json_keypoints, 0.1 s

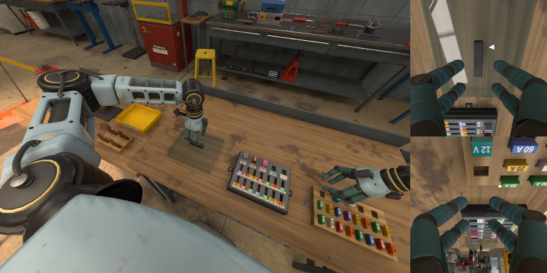R 471 -281 95, -3 46 -89, -100 -7 0, 27, tips 19 -22 131, 19 22 131, -19 22 131, -19 -22 131. L 424 240 113, 0 0 -100, 100 6 0, 38, tips 19 27 131, 19 -27 131, -19 -27 131, -19 27 131. Base. Camera 120 35 587, 54 29 -79, 47 -88 0
{"right": {"points": [474.2, -336.6, 201.9, 494.6, -279.7, 95.5, 447.2, -282.9, 95.3], "thumb": [18.5, -22.0, 131.2], "index": [18.6, 21.7, 130.9], "middle": [-18.6, 21.7, 131.2], "ring": [-18.6, -21.9, 130.7]}, "left": {"points": [423.6, 240.8, 232.9, 453.0, 242.3, 113.1, 395.1, 238.7, 112.8], "thumb": [18.6, 27.2, 131.1], "index": [18.6, -27.0, 131.3], "middle": [-18.6, -27.0, 131.3], "ring": [-18.6, 27.1, 131.3]}, "base": [0.0, 0.0, 0.000]}

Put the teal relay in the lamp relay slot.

{"right": {"points": [474.5, -379.2, 190.4, 494.8, -322.7, 83.7, 446.9, -326.0, 83.7], "thumb": [18.5, -22.9, 131.4], "index": [18.6, 21.8, 130.8], "middle": [-18.6, 21.5, 131.3], "ring": [-18.6, -22.0, 130.7]}, "left": {"points": [423.7, 240.6, 232.9, 453.0, 242.2, 113.0, 395.2, 238.7, 112.8], "thumb": [18.6, 27.0, 130.3], "index": [18.6, -27.3, 131.5], "middle": [-18.6, -27.3, 131.5], "ring": [-18.6, 27.4, 131.4]}, "base": [0.0, 0.1, 0.000]}
